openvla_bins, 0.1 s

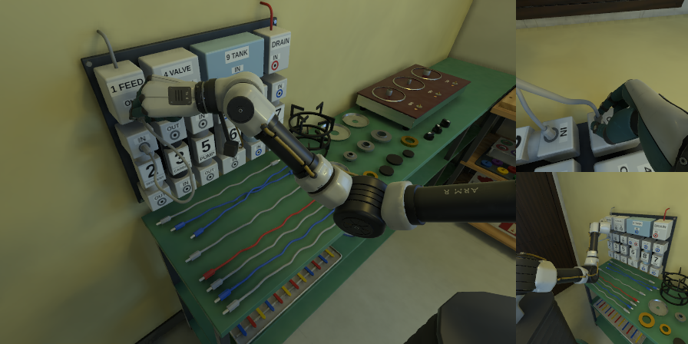R -238 -113 578, -75 9 66, -66 0 -75, 2, tips 18 35 124, 18 59 125, 7 45 63, -10 43 56, -22 42 51. Base. Camera 1481, 1 -74 -67

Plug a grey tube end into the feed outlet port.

127 127 129 128 128 128 0 128 128 128 128 128 128 128 128 128 128 128 128 128 128 128 128 128 128
